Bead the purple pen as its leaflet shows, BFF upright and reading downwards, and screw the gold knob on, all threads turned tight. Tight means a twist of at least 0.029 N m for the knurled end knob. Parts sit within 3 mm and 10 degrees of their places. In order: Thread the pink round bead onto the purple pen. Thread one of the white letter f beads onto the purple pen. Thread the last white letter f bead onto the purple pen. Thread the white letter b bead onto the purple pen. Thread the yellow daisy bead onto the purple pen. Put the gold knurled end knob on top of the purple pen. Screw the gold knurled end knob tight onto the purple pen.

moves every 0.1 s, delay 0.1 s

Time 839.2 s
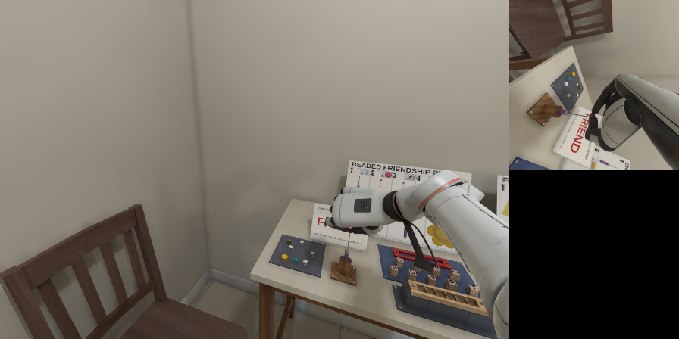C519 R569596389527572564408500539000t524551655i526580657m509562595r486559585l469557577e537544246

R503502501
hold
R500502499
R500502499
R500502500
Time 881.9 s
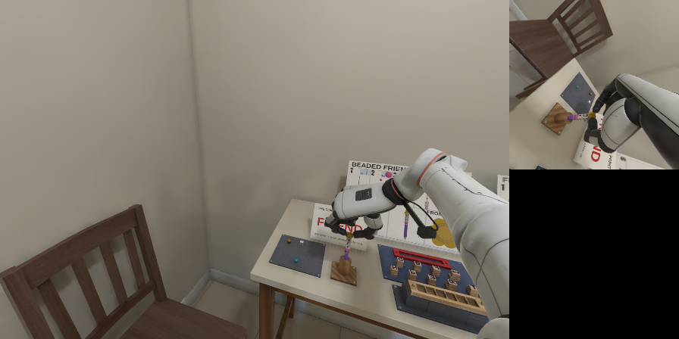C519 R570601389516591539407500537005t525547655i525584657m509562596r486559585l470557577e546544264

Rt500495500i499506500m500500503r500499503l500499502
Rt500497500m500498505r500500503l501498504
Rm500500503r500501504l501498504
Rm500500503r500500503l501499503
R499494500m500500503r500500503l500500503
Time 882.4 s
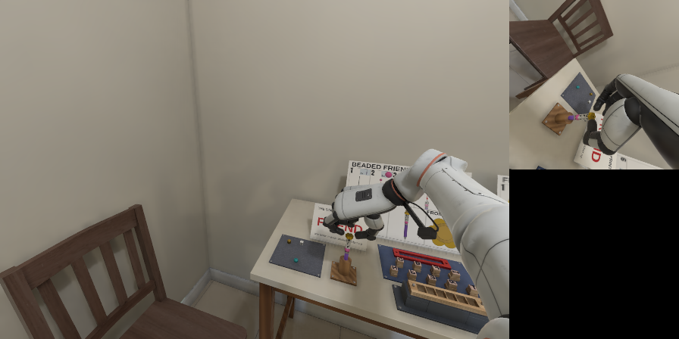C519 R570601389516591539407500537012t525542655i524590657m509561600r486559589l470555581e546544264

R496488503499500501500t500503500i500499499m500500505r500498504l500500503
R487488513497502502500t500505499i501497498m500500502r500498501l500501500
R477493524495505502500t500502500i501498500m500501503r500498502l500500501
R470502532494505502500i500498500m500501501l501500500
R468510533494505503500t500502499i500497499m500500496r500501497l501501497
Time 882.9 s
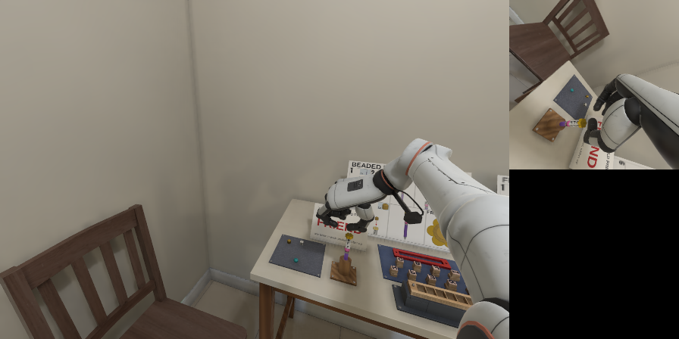C519 R564597395515593534408500540008t525546654i525588656m509561604r486557592l469556583e547545269

R469519533493507505500t500499500i499500500m500500501r500500501l501500501
R472525530492508507500t500499500
R472531529491508507500l500500502
R474532528492507506500l500500501
R474532527494507506500
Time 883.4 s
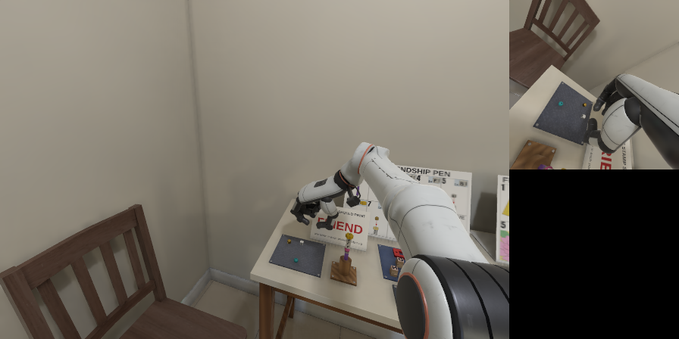C519 R547609411510598515415500552009t525545654i525589657m509562606r486557594l470555585e549551288

R475532526494507506500
R478529523494507505500
R483526519495506505500
R489520512
R496514505501501501500
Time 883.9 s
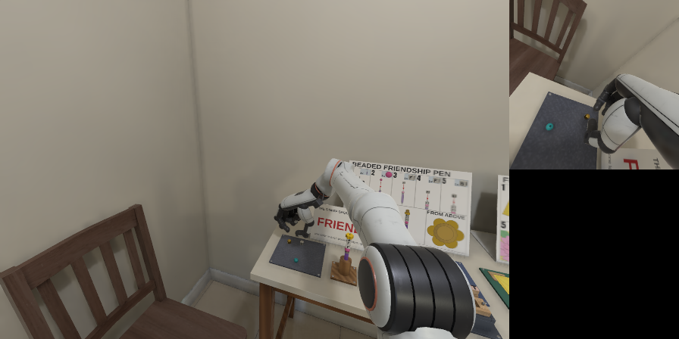C519 R534626424501600499422501562009t525545654i525589657m509562606r486557594l470555585e548560305

R499506501
hold
hold
hold
hold
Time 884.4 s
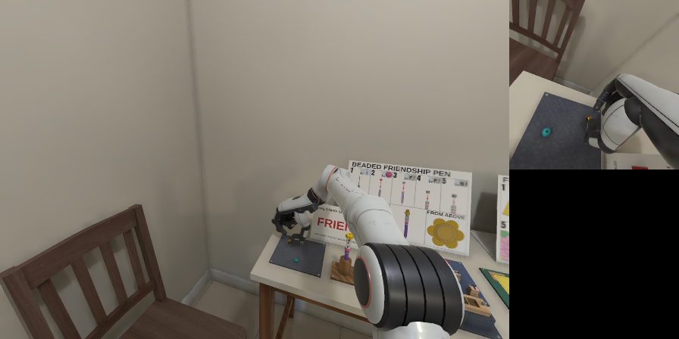C519 R533630425500600500422500563009t525545654i525589657m509562606r486557594l470555585e548561306

R501501499
R501503499
R500504499
R500504499
R501504499
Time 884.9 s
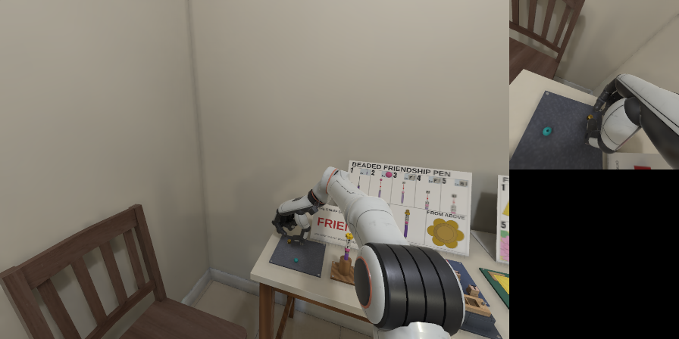C519 R533632425500600500422500563009t525545654i525589657m509562606r486557594l470555585e548561306

R501504499
R500505499
R500505499
R500504499
R501503499
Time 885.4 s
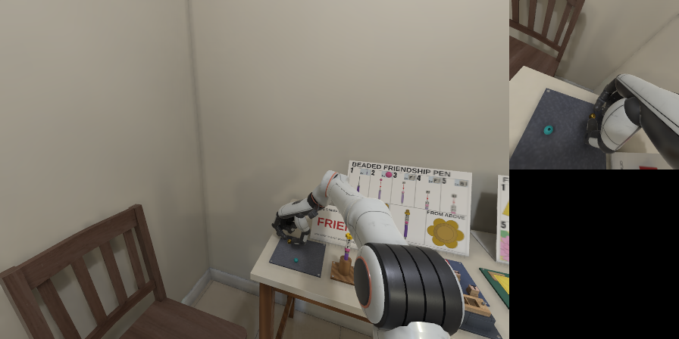C519 R533635425500600500422500563009t525545654i525589657m509562606r486557594l470555585e548561306

R500502499
R500501500
R500501499
R501501499
R500501499
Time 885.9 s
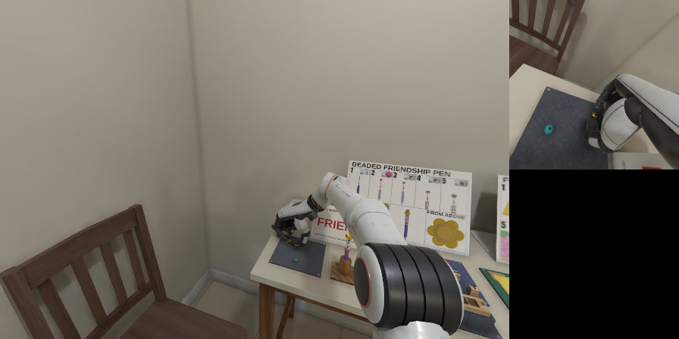C519 R533636425500600500422500563009t525545654i525589657m509562606r486557594l470555585e548561306

R500501499
R500499499
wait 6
Rt500503500i500497500
Rt500505500i501495500
hold
Rt500503500i501495500
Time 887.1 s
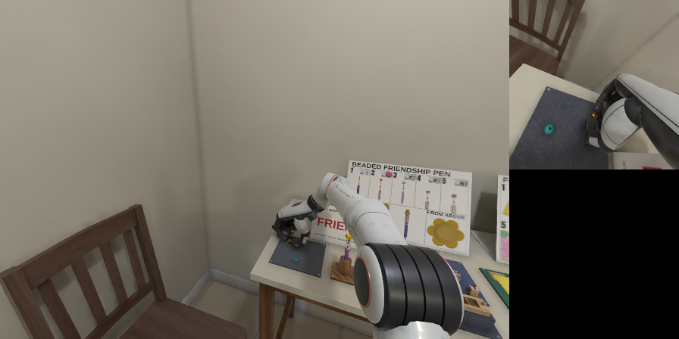C519 R533636425500600500422500563004t525548654i525585657m509562606r486557594l470555585e548561306

Rt500502500i500495500
Rt500502500i500495500
Rt500499500i500499500m499500499l500500499
Rt500501498i500498498m500500497r500501497l500501497
Rt501503498i501497498m500499495r500500496l501501496
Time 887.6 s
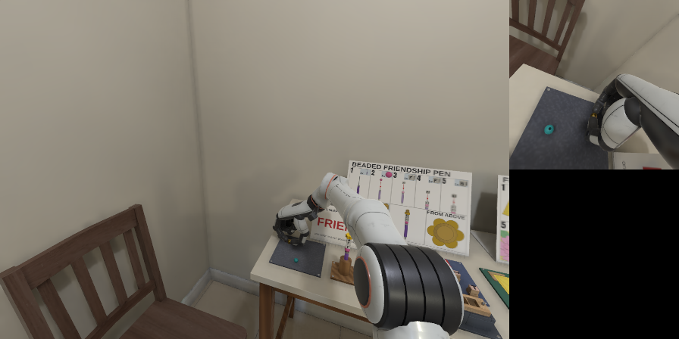C519 R533636425500600500422500563001t524549655i526581657m509562606r486557594l470555585e548561306

Rm500500495r500500496
Rt501505499i501496499m500500495r500500496l501501496
Rt500504499m500500495r500500496
Rt500504499m500500496r500500496l501501497
Rm500500496r500501496l500501497
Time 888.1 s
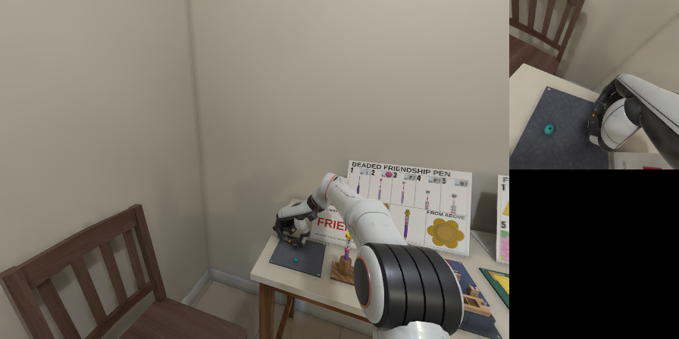C519 R533636425500600500422500563000t525550654i526581656m509562598r486557588l470557579e548561306

Rm500500496r500501496l500501497
hold
Rm500501496r499501496l500501497
R500497499
R500492499
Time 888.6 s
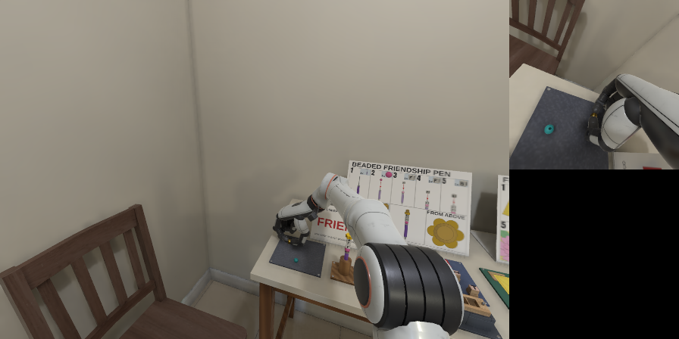C519 R533636425500600500422500563000t524550654i526581657m509562592r486558583l469558575e548561306

R500483499500499500500m500502498r500502498l500501499
R501469499500497500500
R503458497500495500500
R511456489500492500500
R520460480499490500500
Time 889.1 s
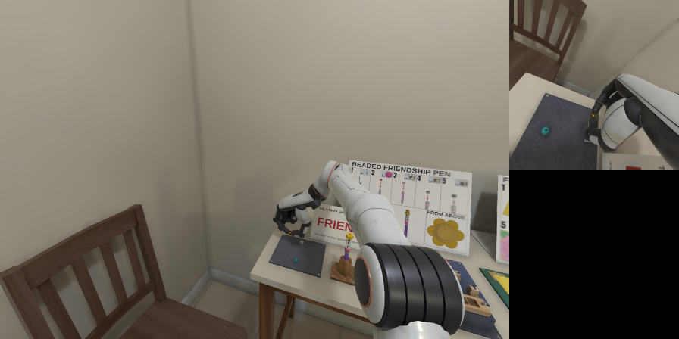C519 R533624425500600501420500560001t524550654i526581657m509564589r486560580l469560573e549561306

R527465473499488501500
R531468469499487501500
R532470467498487500500
R531470467498487500500
R531471468498485500500
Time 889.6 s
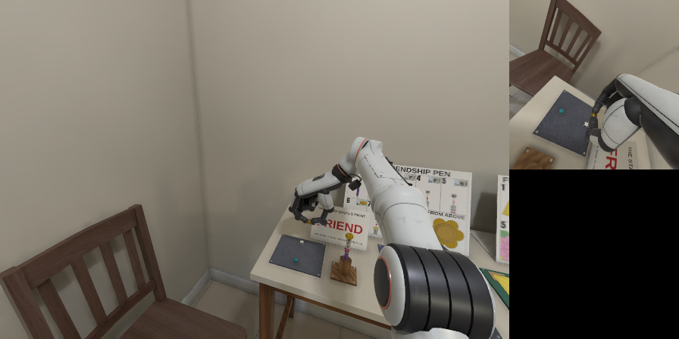C519 R549603409500600502407499538001t524550654i526581657m509564589r486560580l469560573e555559302

R532473467497483499500
R533481466497485499500
R532491466497488500500
R524501474497490500500
R515509483497492500500
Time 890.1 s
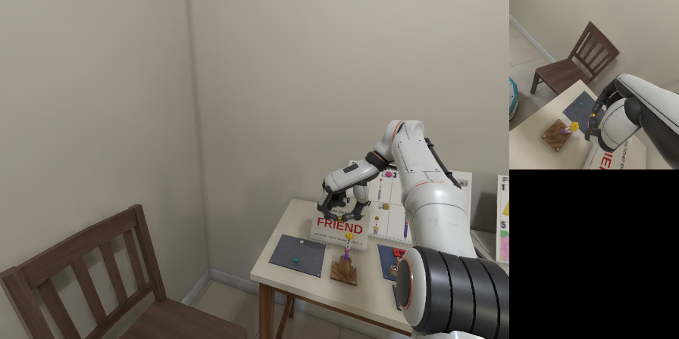C519 R565593393500600503401499514001t524550654i526581657m509564589r486560580l469560573e561560301

R508512490496495499500
R504511494497498499500
R501507497
hold
hold
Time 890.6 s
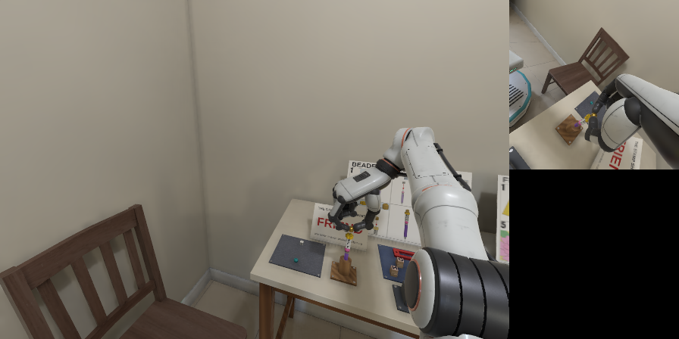C519 R570597388500600501400500506001t524550654i526581657m509564589r486560580l469560573e562560300

R500500499
hold
R500502499
R500503500
R499503500
R499503500
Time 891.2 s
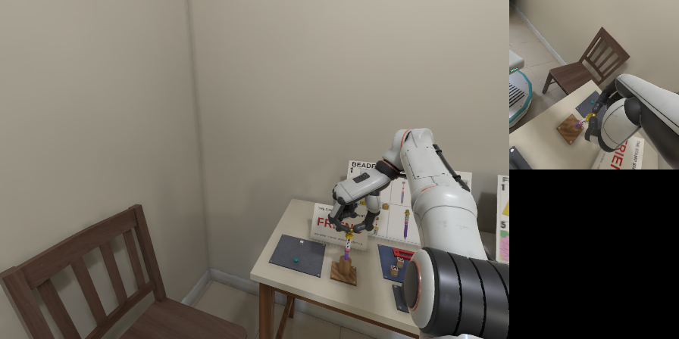C519 R570598388500600500400500506001t524550654i526581657m509564589r486560580l469560573e562560300

hold
R500501499
R500501499
hold
R500500499
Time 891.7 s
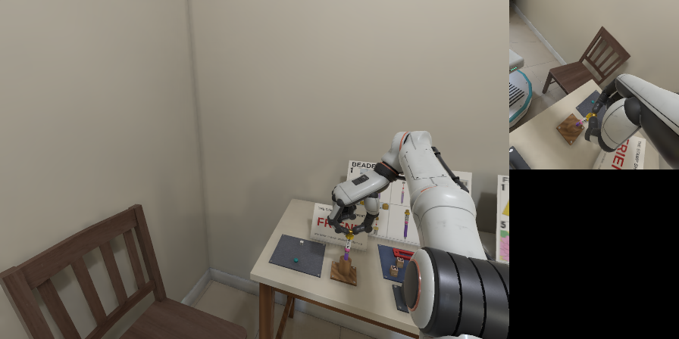C519 R569600389500600500400500506001t524550654i526581657m509564589r486560580l469560573e562560300

R500501499
hold
R500501499
hold
R500499499
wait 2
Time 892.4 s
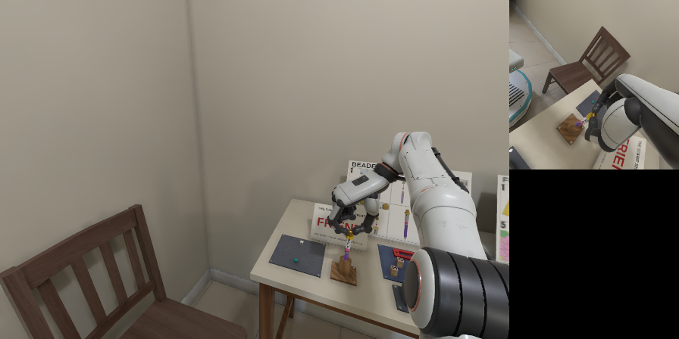C519 R569600389500600500400500506001t524550654i526580656m509564589r486560580l469560573e562560300

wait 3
R500499499500504500500t502505499i500495498r499501500l501499500
R500499499500509500500t502507498i501494497
R500499499501519500500
R501500499501529500500t501508497i501493497
R501500498501536500500r500501499
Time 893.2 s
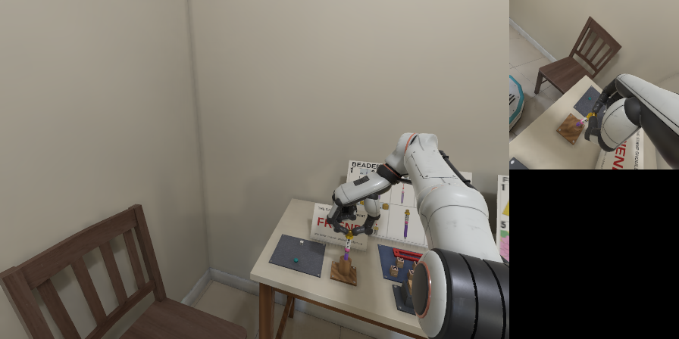C519 R570600389500600499406501534000t525551654i526580656m509564589r485560580l469559573e559554291

R501500498502539500500
R501499498502540500500
R501500498502538499500
R501500498503537499500
R501500498503536499500
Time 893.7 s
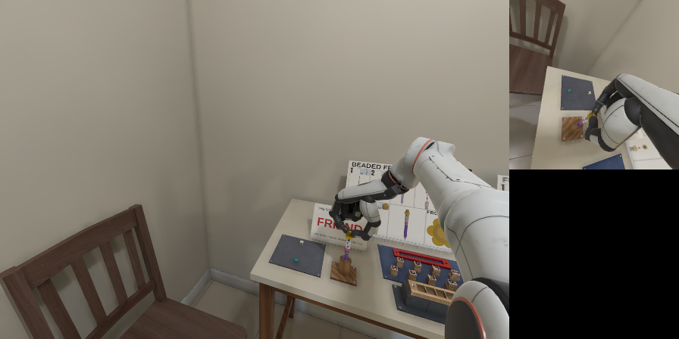C519 R570600388499600498447501585000t525551654i526580656m509564589r486561579l469559573e551546273

R500500498502533499500
R500500498501531498500
R500500498501530498500
R500500498501529499500
R500500499501529499500
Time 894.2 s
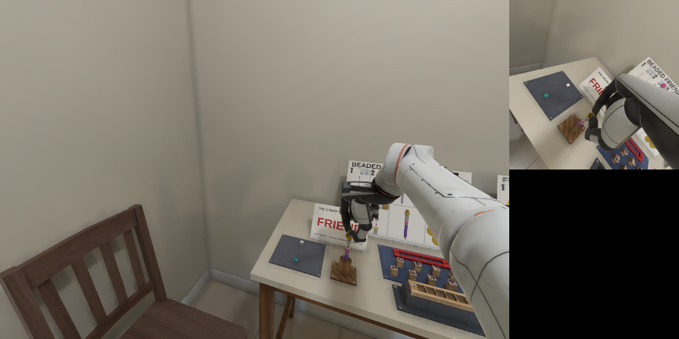C519 R571600388499600499505501600000t525551654i526580656m509564589r486561579l469559573e542543258

R500500499501530498500
R500501499500530498500
R499500498500530499500
R499500499499533499500
R499500499499537499500
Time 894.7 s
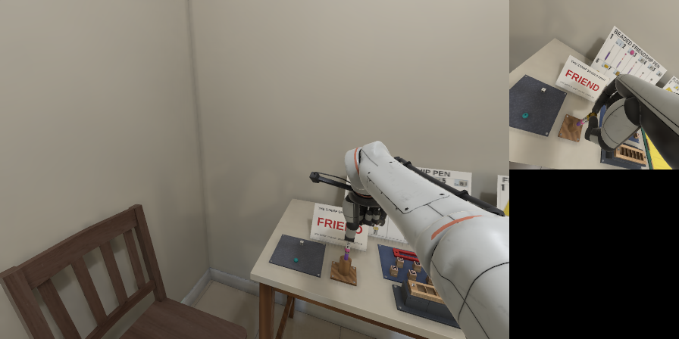C519 R570600387499600501559500581000t525551654i526580657m509564589r486561579l469559573e541543254

R499501499499541499500
R500500499499544499500
R499500500498544499500
R498501500498543500500
R498501500498540500500t501505498i501494497
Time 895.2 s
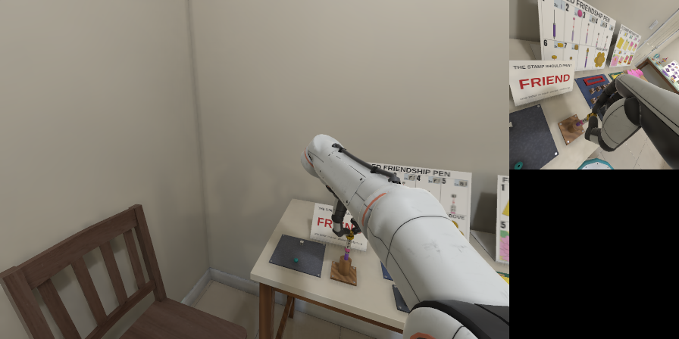C519 R570600387500600502599500513000t525551654i526580657m509564589r486561579l469559572e541545270

R499500500498533500500t500502499i500498499
R499501501498525500500t500499500i500501500l500500501
R500501500498513500500t500499500l500500501
R500501499498504501500t500498500i500502500l501500500
Rt501498500i500502500l501500500
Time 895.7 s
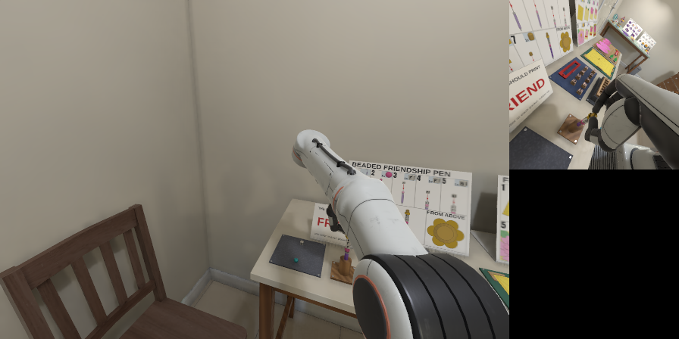C519 R569600387500600501595500468003t524549655i526582657m509564589r486561579l468559573e540551289

Rt500496500i499504500
Rt500497500
R500499499500499500500t500499500m500498506r500498505l501498503
R501499499500494500500m500497510l500499505
R501499499500486500500t500501500m500497511r500497510l501496505
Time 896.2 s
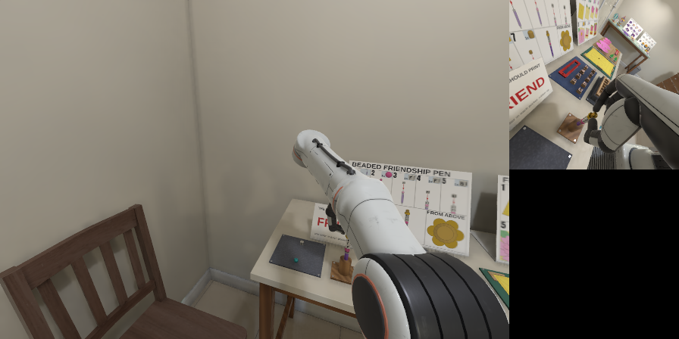C519 R569601387500600500595500469007t525546654i525586657m509563592r486560582l469558574e540551290

R501498498500474500500m500500509r500499506l501498506
R501498498501465500500m500500503r500500505l501500504
R501498499501461500500m500500503r500500503l501501504
R501498499501457500500m499500503r500500503l501500503
R501498499502456500500l500500502
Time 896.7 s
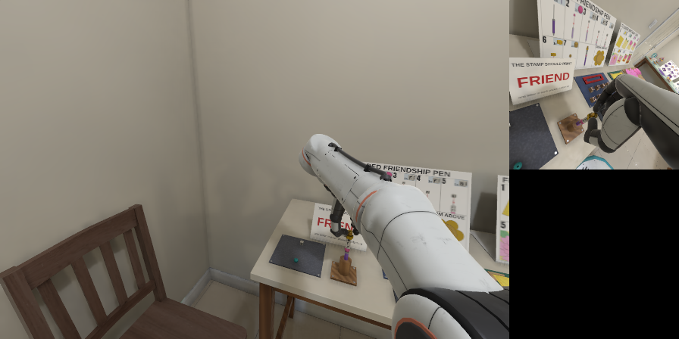C519 R570601387500600497593501536006t525547654i525587657m509561603r486558591l470556583e541545269

R501498499503457501500r500499502l500499502
R501498500503459501500m500501501r500499502
R501498500503464500500m500501501
R501499499502469500500
R501499499502471501500
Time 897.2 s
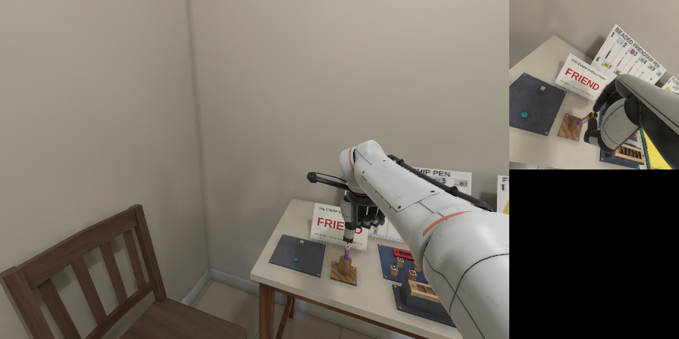C519 R570601388501600498550501587006t525547654i525587657m509561605r486557594l469555585e541543256

R501499500502472501500
R501498500502472501500
R500498500501472501500
R500498500501471501500
R500499501500470501500
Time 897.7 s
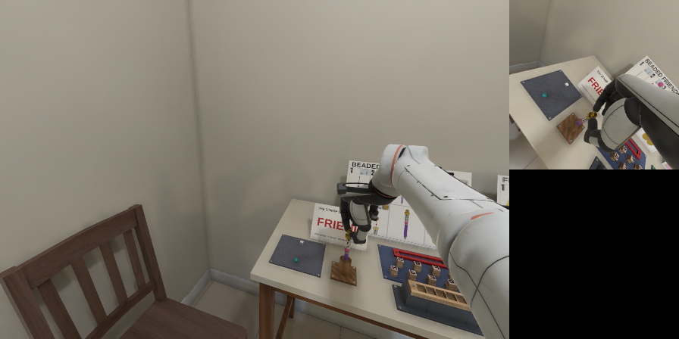C519 R570601388501600499497501600006t525547654i525587657m509562605r486557594l469555585e542543257

R500499501500468502500
R500500501500468502500
R500499500500467501500
R499499500499463501500
R499499500499461501500
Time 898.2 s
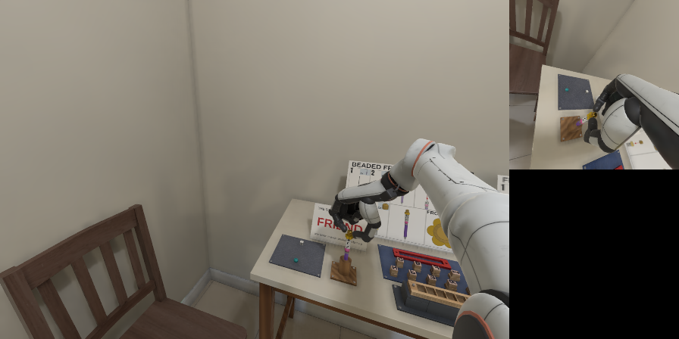C519 R570600388501600501433500574006t525547654i525587657m509562605r486557594l469555585e551546274

R500500500499462502500
R499500500498462501500
R499500501498464501500t500504500i501495499l501500500
R498499500498470501500t500505500i502494499
R499499500498480501500
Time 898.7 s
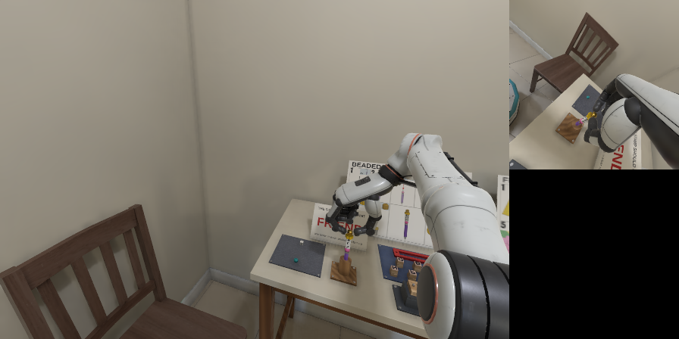C519 R570600389501600502402500521003t525549654i525585657m509562605r486557594l470555585e559554291

R499500499498493501500t500499500i500499500
R499500499498508500500t500500499i499498499m500500499r500500499l500500499
R500500499498521500500t501503498i500496498m500500496r500500496l500501497
R500499499499530500500t501507497i501494497m500500495l501501496
R501499498501536500500m500500495r500500496l501501496
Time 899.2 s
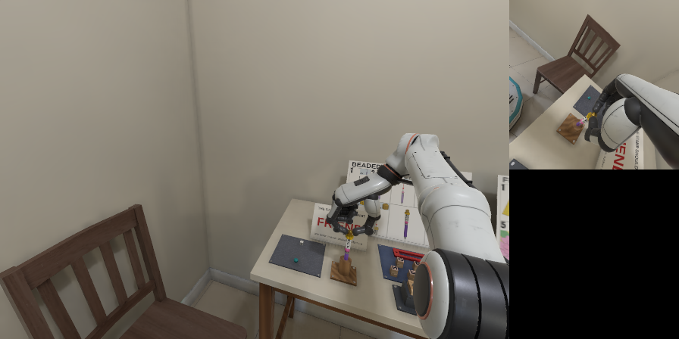C519 R570601389500600499404501529000t525550654i526581656m509562603r486557592l470556583e560556294

R501499498502540500500t501507498i501494498m500500496r500500496l501501496
R501499498502541500500m500500496r500500496
R500499498502539499500m500500496r500501496l501501497
R500499497503537499500m500500496r500501496l500501497
R500499497503534499500m500500496r500501496l500501497
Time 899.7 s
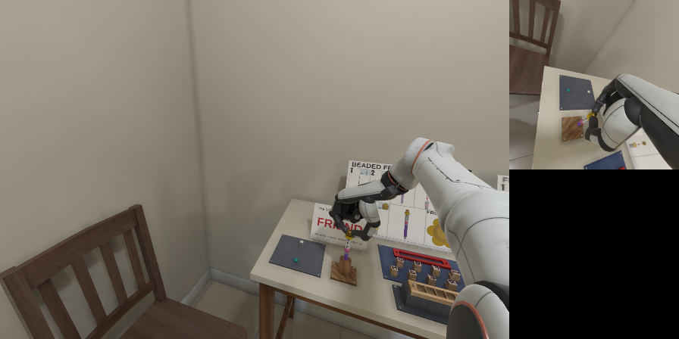C519 R570601388499600498450502586000t524551654i526581656m509562596r486557586l470557577e550546272

R500499498502532499500m500500496r500501496l500501497
R500500499501531499500m500501496l500501497
R500500498501531499500r499501497
R500499498501530498500m500502498r499502498
R500500498501529498500
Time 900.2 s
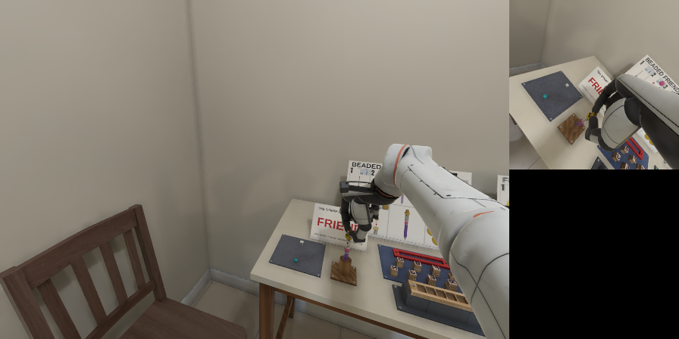C519 R570600388499600499514501599000t524551654i526581656m509563590r486559580l469559573e542543256

R500500499501529499500
R499499499500529499500
R499500499499530499500
R499500499499534499500
R500499499499538499500
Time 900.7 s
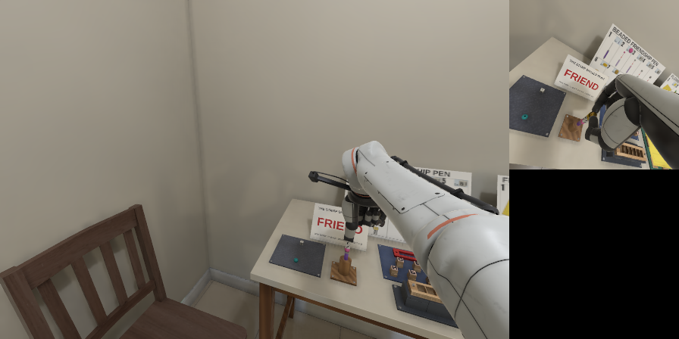C519 R570600387498600500567501574000t524551654i526581656m509564589r486560580l469559573e541543256

R500500499499540499500
R499500499499543499500
R498500500498543499500
R498500500498541499500
R499500500498540500500t501505498i500496498r500501499
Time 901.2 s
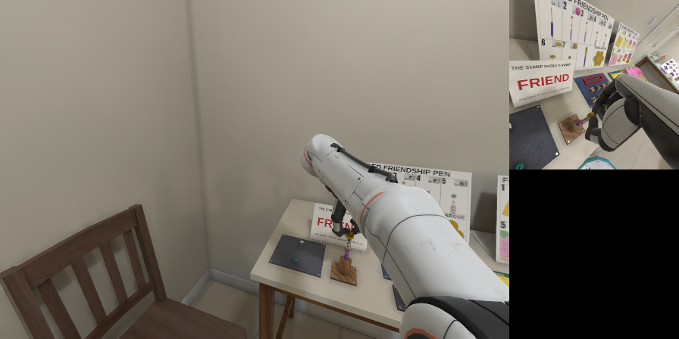C519 R570600387500600502600500504000t524551654i526581656m509564589r486560580l469559573e540546276

R499500500498533500500t500501499i500499499
R499500500498524500500t500499500i500501500r500499500
R499500500498512500500t500498500i500501500r500499500
Rt500498500i500502500
R500500499499500501500t500497500i500502500
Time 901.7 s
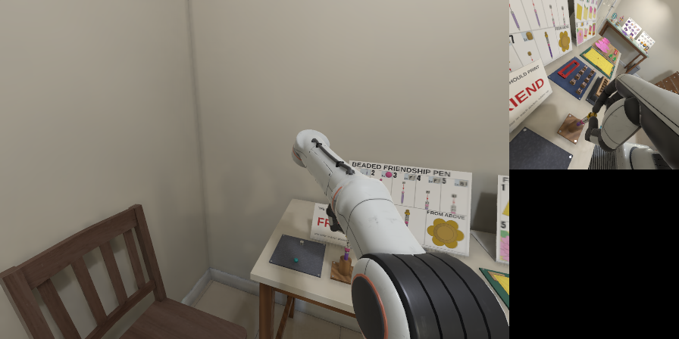C519 R569600387501600501594500467003t524549654i526583657m509564589r486559580l469559573e540551290

Ri500503500
hold
Rm500499505r500499502l501498503
Rm500498510r500498508l501496504
R501499498500499500500i499501500m500497511l501498507
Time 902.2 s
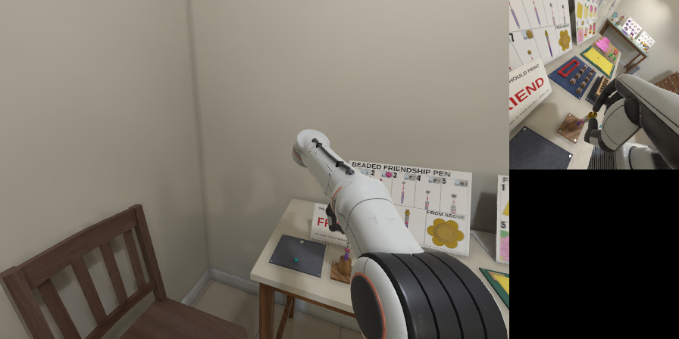C519 R569601387500600500594500467006t524547654i526586657m509563594r486558583l469557575e540552291

R501499498500493500500m500499510l500499505
R501499499500484500500m500499505r500500503l500500503
R502498499500473500500m500500503r500500503l500500502
R502498498501465500500m500501502r500500503l501500502
R501498498502460500500m500501502r500500503l501500502
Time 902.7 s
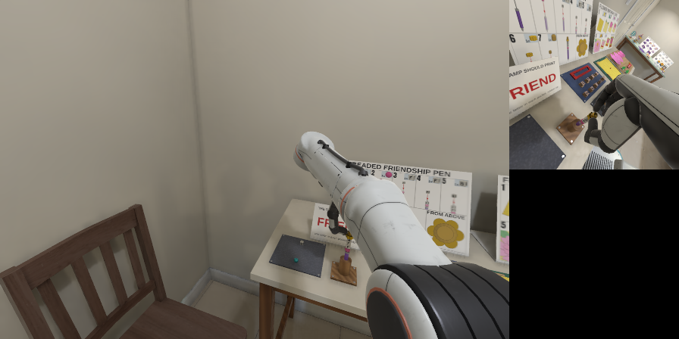C519 R570601387500600498600500497006t524547654i525587657m509561603r486557590l469556581e540548283

R501498499502456500500r500500503l501500503
R501498499502456500500r500500503
R501498499502458500500l500500502
R500498500503460500500
R501499500503464501500
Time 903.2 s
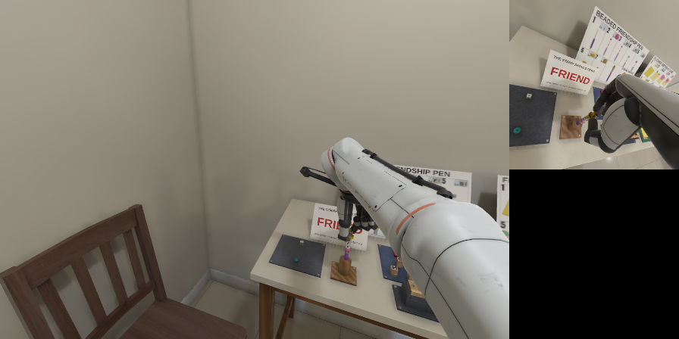C519 R570601387500600498565501576007t524547654i525587657m509562605r486557594l470556584e541543257

R501499499502469501500
R501498499502471501500
R501498500502472501500
R501498500502472501500
R500499500501472501500
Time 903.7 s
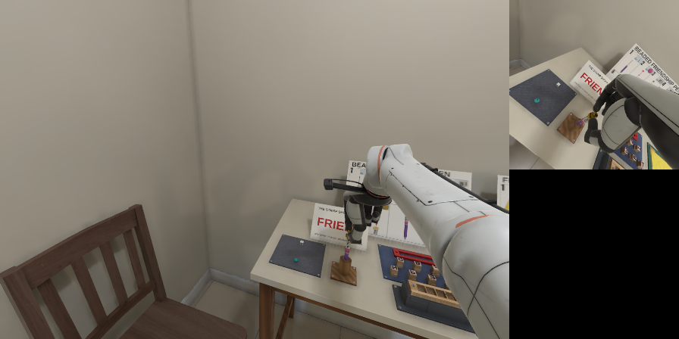C519 R570601388500600499519501598007t524547654i525587657m509562605r486557594l470556584e541543255

R500499501501471501500
R500499501501470501500
R501499500500468501500
R500499500500467501500
R500499501500465501500
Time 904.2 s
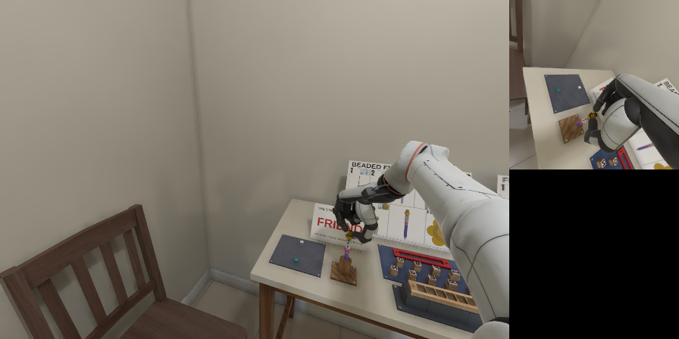C519 R570600388501600500461500592006t524547654i525587657m509562605r486557594l470556584e545544263

R500499500499463501500
R499500500499462501500
R499500500499462502500
R499500500498462501500
R499500500498465501500t501504500i501495500
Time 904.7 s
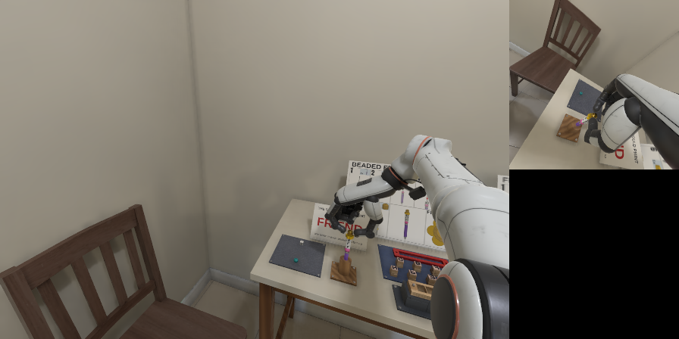C519 R570600388501600502407500537006t524547654i525587657m509562605r486557594l470556584e558552287

R499500500498471501500
R499500500497481501500t500504500i500494499
R499500500497495500500t500503500i501494499
R499500499498509500500t500499500i500498499
R500499498499522501500t501502498i501497498m500500498r500500498l501500498
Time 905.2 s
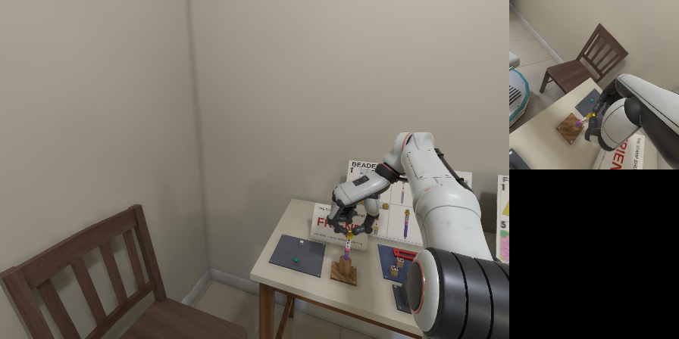C519 R569600389500600500401500512000t524550655i526582657m509562605r486557594l470556584e561558298

R501499498500531500500t501505497i501495497m500500495r500500496l501501496
R501499498501537500500t501506497i501494497r500500496
R501499498502539500500t501507498i501493498m500500495r500500496l501501496
R501499498502540500500m500500496r500500496l501501497
R501499498502539499500m500500496r500500496l501501497
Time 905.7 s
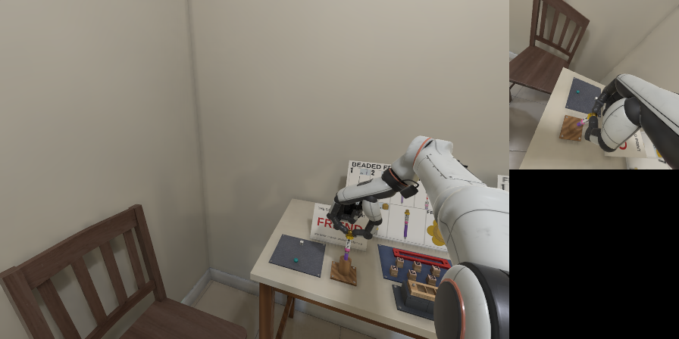C519 R570601388499600498427501569000t525551654i526580656m509562599r486557589l470557580e554549280

R501499498502537499500i501494497m500500496r500501496l500501497
R500499498502535499500m500500496r500501496l500500497
R500500498502533498500m500500496r499501496l500501497
R500500498502531498500m500500496r499501496l500501497
R500500498502530499500
